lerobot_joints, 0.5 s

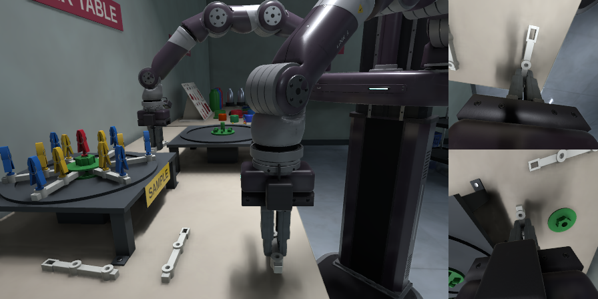R joints 32 65 13 56 0 45 -74, 507 -473 68, 0 -1 -100, 67 -75 1, 10. L joints -6 74 7 49 -1 49 54, 603 130 47, 1 1 -100, -73 68 0, 10. Torso joints 729. Base. Camera 872 357 291, -60 -76 -27, -78 63 -3
{"right_j1.pos": 32.4, "right_j2.pos": 65.4, "right_j3.pos": 12.8, "right_j4.pos": 55.9, "right_j5.pos": -0.4, "right_j6.pos": 45.5, "right_j7.pos": -73.9, "right_grip.pos": 11, "left_j1.pos": -6.3, "left_j2.pos": 74.2, "left_j3.pos": 7.5, "left_j4.pos": 49.3, "left_j5.pos": -0.5, "left_j6.pos": 48.6, "left_j7.pos": 53.8, "left_grip.pos": 11, "t1.pos": 729.2, "forward.pos": 0.0, "left.pos": 0.0, "turn_left.pos": 0.0}

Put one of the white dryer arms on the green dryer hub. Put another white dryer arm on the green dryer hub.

{"right_j1.pos": 27.1, "right_j2.pos": 44.4, "right_j3.pos": 19.9, "right_j4.pos": 75.7, "right_j5.pos": -0.1, "right_j6.pos": 40.2, "right_j7.pos": -45.9, "right_grip.pos": 0, "left_j1.pos": -8.0, "left_j2.pos": 46.6, "left_j3.pos": 17.4, "left_j4.pos": 76.2, "left_j5.pos": -0.3, "left_j6.pos": 39.8, "left_j7.pos": 59.3, "left_grip.pos": 0, "t1.pos": 729.1, "forward.pos": 0.0, "left.pos": 0.0, "turn_left.pos": 0.0}
